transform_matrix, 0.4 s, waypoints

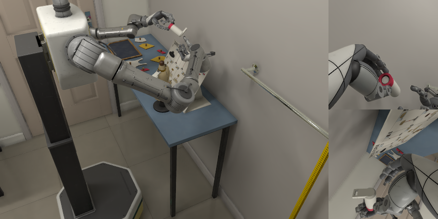R 663 74 1178, 3 87 49, 0 49 -87, 58, tips 13 14 134, 25 88 135, 7 88 135, -11 44 71. L 630 190 1241, 40 -85 -34, -69 -5 -72, 27, tips 15 -30 134, 26 -73 136, 7 -73 135, -11 -46 60. Base. Camera -63 -1204 1916, 32 70 -64, 90 -43 -1
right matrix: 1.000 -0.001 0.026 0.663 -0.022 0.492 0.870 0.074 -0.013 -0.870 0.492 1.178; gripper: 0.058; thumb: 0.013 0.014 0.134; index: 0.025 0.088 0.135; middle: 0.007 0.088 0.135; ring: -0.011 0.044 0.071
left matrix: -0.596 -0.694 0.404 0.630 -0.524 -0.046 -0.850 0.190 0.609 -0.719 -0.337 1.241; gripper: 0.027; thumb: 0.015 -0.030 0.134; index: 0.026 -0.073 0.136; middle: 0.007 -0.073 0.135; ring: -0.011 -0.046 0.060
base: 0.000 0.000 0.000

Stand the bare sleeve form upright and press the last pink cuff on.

right matrix: 1.000 0.000 0.026 0.662 -0.022 0.493 0.870 0.073 -0.013 -0.870 0.493 1.178; middle: 0.007 0.088 0.136
left matrix: -0.600 -0.695 0.397 0.629 -0.519 -0.040 -0.854 0.187 0.610 -0.718 -0.336 1.240; gripper: 0.012; thumb: 0.015 -0.050 0.128; index: 0.025 -0.064 0.133; middle: 0.006 -0.063 0.131
